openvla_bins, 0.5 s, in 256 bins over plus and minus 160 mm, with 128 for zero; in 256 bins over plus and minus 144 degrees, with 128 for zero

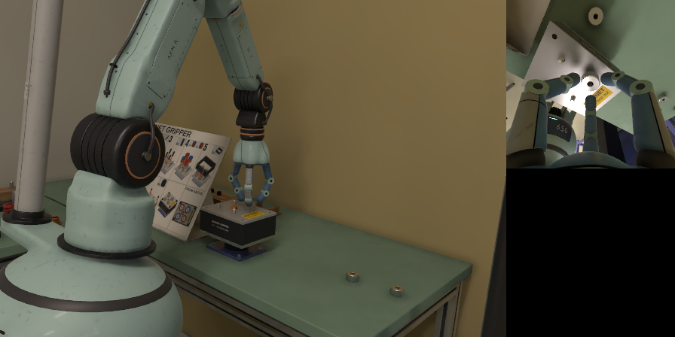R -8 73 1226, -3 97 22, 82 15 -56, 35, tips 0 -25 147, 22 12 147, -22 13 147. Base. Camera 472, 5 -98 -22

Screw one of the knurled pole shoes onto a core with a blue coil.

127 133 129 130 76 116 63 128 128 128 128 128 128 128 128 128 128 128 128
